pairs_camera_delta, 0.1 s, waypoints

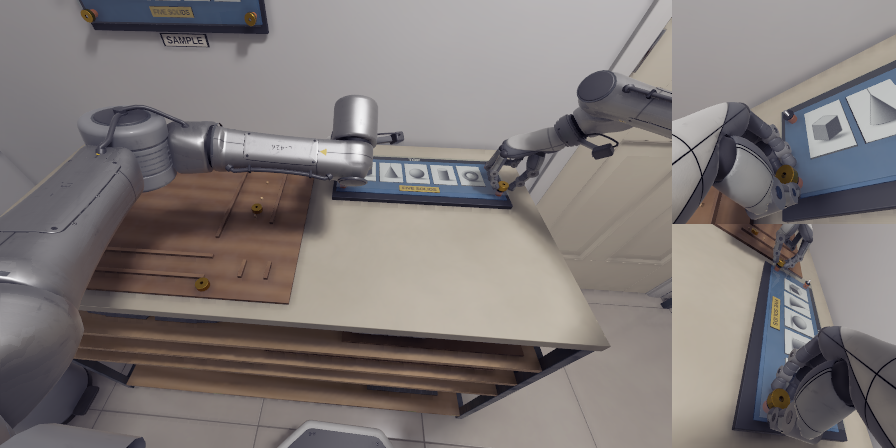R 406 -97 699, 2 67 74, -91 -30 30, 17, tips 16 34 134, 26 67 135, 6 67 135, -11 44 68. L 22 -117 720, -1 67 75, 24 73 -64, 17, tips 16 -35 134, 25 -67 135, 7 -69 135, -11 -44 67. Base. Camera 508, 0 -67 -75

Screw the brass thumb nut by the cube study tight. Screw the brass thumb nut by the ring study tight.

R: position x=-1 y=+0 z=-1 rotation rx=+0.7 ry=+25.7 rz=+29.0 grip=-15 thumb thumb_x=+1 thumb_y=+13 thumb_z=-4 index index_x=-1 index_y=-9 index_z=-3 middle middle_x=+0 middle_y=-6 middle_z=-3 ring ring_x=+0 ring_y=+1 ring_z=-5 | L: position x=-1 y=-2 z=-1 rotation rx=-0.1 ry=+26.4 rz=+28.5 grip=-14 thumb thumb_x=+1 thumb_y=-13 thumb_z=-4 index index_x=-1 index_y=+6 index_z=-2 middle middle_x=+0 middle_y=+7 middle_z=-3 ring ring_x=+0 ring_y=-1 ring_z=-5 | base forward=+0 left=+0 turn_left=+0.0
